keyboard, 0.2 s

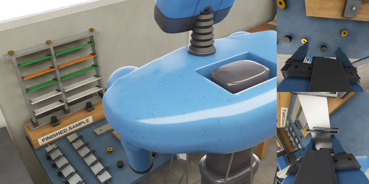R 127 965 1252, -61 78 13, 79 59 19, 56. L -40 973 1135, 0 100 0, 88 0 48, 94. Base. Camera 1074, -4 52 85, 100 7 0

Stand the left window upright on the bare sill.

R> a23 r23 w9 i5 q7 j5 x10
